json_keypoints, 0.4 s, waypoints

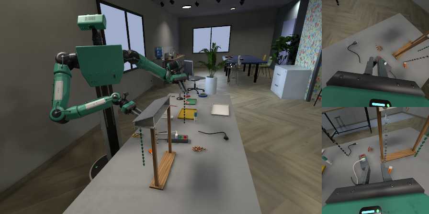R 507 151 1003, 66 58 -47, 66 -75 1, 32. L 527 479 1128, 67 4 -74, 6 -100 0, 14. Base. Camera 1486 -134 1433, -86 38 -35, 42 91 -5
{"right": {"points": [427.1, 81.4, 1059.3, 489.3, 170.9, 1002.7, 524.1, 131.6, 1003.0]}, "left": {"points": [446.1, 473.7, 1216.7, 527.9, 462.2, 1128.0, 525.8, 495.7, 1128.1]}, "base": [0.0, 0.0, 0.000]}

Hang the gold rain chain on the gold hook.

{"right": {"points": [332.1, 117.8, 957.9, 387.0, 190.6, 875.6, 418.2, 148.4, 875.9]}, "left": {"points": [446.4, 473.8, 1216.3, 528.1, 465.3, 1127.7, 526.4, 492.8, 1127.7]}}
